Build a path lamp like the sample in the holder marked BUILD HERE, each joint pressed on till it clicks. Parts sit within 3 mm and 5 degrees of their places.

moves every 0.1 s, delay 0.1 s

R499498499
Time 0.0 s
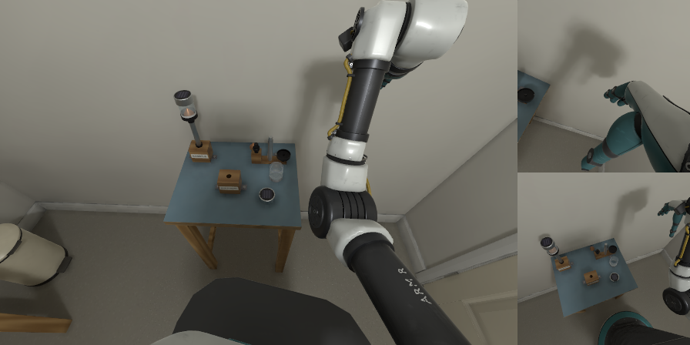C553 R565578360500600500522500598096t515488623i521606624m504606625r487607622l472604602e539588290

hold
Ri501500500r500489501l500498501
Ri502500500m501500500r500458494l502476507
Rm502500500r502437467l506446496
Rm502500500r503451448l507440468
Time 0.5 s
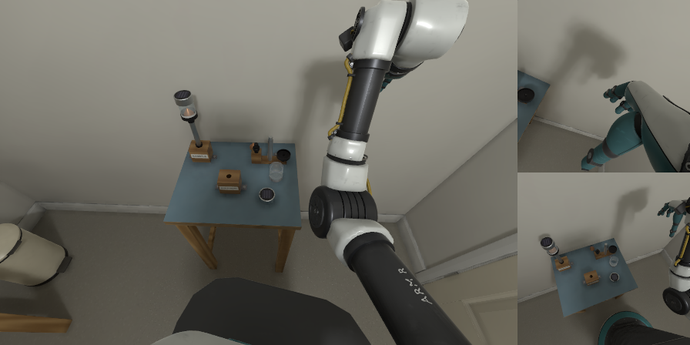C553 R565578360500600500522500598096t515488623i523605624m505606625r487575619l473587608e539588291

Ri501500500r502479458l505464455
Rl501490466
Rl500501485
Rr500500498
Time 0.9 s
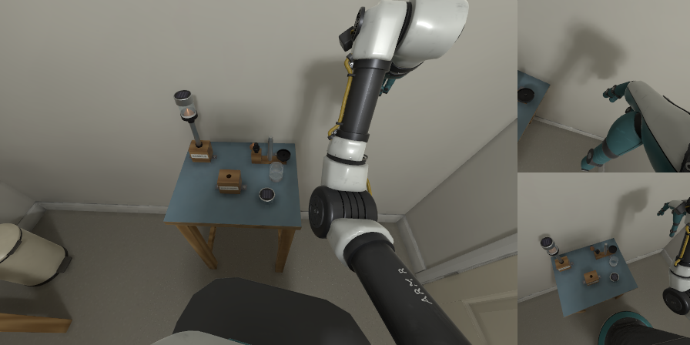C553 R565578360500600500522500598096t515488623i524605624m506606625r490539570l478538564e539588291

Rr500500498l500501497 B500501503
Rr500500498 B500503511
Rr500500498 B500506523
Rl501500500 B499509535
